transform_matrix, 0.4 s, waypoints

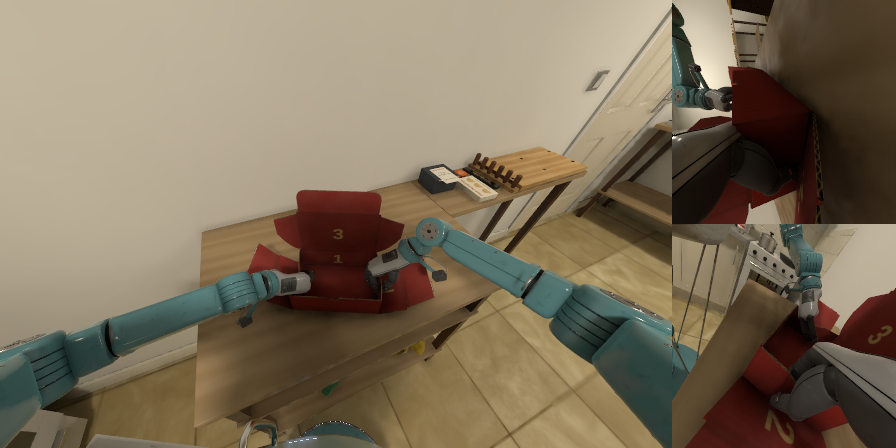R 459 -84 25, -14 1 -99, 0 100 1, 0, tips 15 39 124, 20 51 126, 4 50 124. L 487 142 20, 74 9 -66, -9 100 4, 0, tips 16 -43 122, 21 -54 124, 4 -54 125. Base. Camera 126 7 583, 72 6 -69, 8 -100 0
right matrix: -0.990 0.005 -0.141 0.459 0.004 1.000 0.008 -0.084 0.141 0.008 -0.990 0.025; gripper: 0.000; thumb: 0.015 0.039 0.124; index: 0.020 0.051 0.126; middle: 0.004 0.050 0.124
left matrix: -0.666 -0.087 0.741 0.487 -0.025 0.995 0.094 0.142 -0.746 0.044 -0.665 0.020; gripper: 0.000; thumb: 0.016 -0.043 0.122; index: 0.021 -0.054 0.124; middle: 0.004 -0.054 0.125
base: 0.000 0.000 0.000

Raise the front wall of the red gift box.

right matrix: -0.990 0.000 -0.139 0.457 0.000 1.000 0.000 -0.086 0.139 0.000 -0.990 0.019; thumb: 0.017 0.068 0.110; index: 0.019 0.030 0.115; middle: 0.005 0.043 0.120
left matrix: -0.630 -0.097 0.770 0.486 -0.015 0.994 0.112 0.144 -0.776 0.059 -0.628 0.012; thumb: 0.021 -0.078 0.101; index: 0.019 -0.030 0.111; middle: 0.005 -0.042 0.118
